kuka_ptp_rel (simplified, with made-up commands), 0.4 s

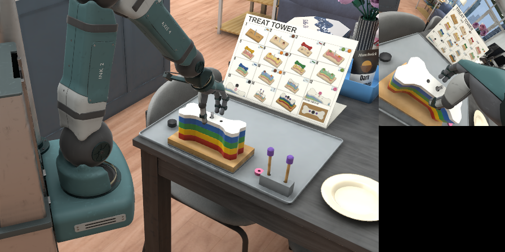R joints -26 5 135 3 -6, 448 199 131, 4 -6 -100, 86 51 0, 57, tips 15 11 124, 24 83 126, 7 83 125. Torso joints 518. Base. Camera -29 -864 834, 30 79 -54, 94 -35 2

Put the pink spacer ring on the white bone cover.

PTP_REL {A1 0.40, A2 -1.19, A3 -0.58, A4 2.07, A5 5.49}
GRIP(56.7)
